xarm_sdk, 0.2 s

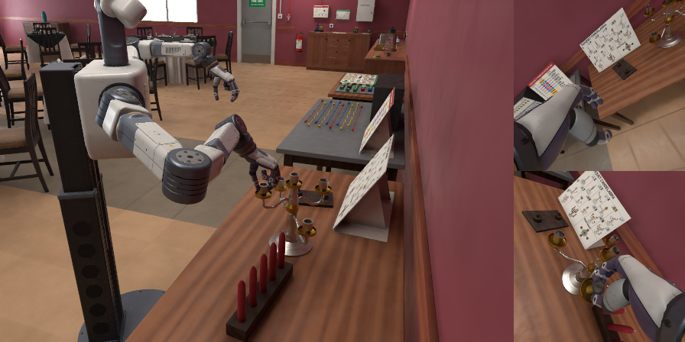R 473 -209 233, 0 0 -100, 100 3 0, 20, tips 11 29 124, 24 64 125, 7 64 125, -9 40 60, -21 39 54. L 429 399 373, 0 0 -100, -91 42 0, 55, tips 15 -12 125, 24 -82 125, 6 -82 126, -10 -40 66, -21 -39 59. Base. Camera 223 -1291 769, 19 90 -40, 98 -20 2
right.set_servo_cartesian([472.8, -208.6, 232.9, -179.9, 0.0, 91.6])
right.set_gripper_position(181)
right.move_thumb(11.4, 28.6, 123.8)
right.move_index(24.4, 64.2, 124.8)
right.move_middle(7.1, 64.0, 124.9)
right.move_ring(-9.4, 39.7, 60.4)
right.move_little(-20.5, 39.1, 54.4)
left.set_servo_cartesian([429.1, 399.5, 373.4, 180.0, 0.1, -115.1])
left.set_gripper_position(489)
left.move_thumb(14.7, -12.1, 124.7)
left.move_index(24.1, -82.2, 125.4)
left.move_middle(6.4, -82.4, 125.6)
left.move_ring(-10.2, -40.4, 66.0)
left.move_little(-21.2, -39.4, 59.2)
base.move(0.0, 0.0, 0.0)

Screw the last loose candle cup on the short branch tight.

right.set_servo_cartesian([473.1, -207.5, 232.9, -179.9, 0.0, 69.6])
right.set_gripper_position(51)
right.move_thumb(19.2, 58.8, 111.8)
right.move_index(21.5, 49.7, 120.0)
right.move_middle(5.9, 48.2, 117.9)
right.move_ring(-9.4, 40.7, 57.4)
right.move_little(-20.5, 39.1, 52.4)
left.set_servo_cartesian([429.3, 399.6, 373.1, 180.0, 0.1, -115.1])
left.set_gripper_position(490)
left.move_thumb(14.6, -12.1, 124.8)
left.move_ring(-10.3, -40.3, 66.0)
left.move_little(-21.6, -39.4, 58.5)
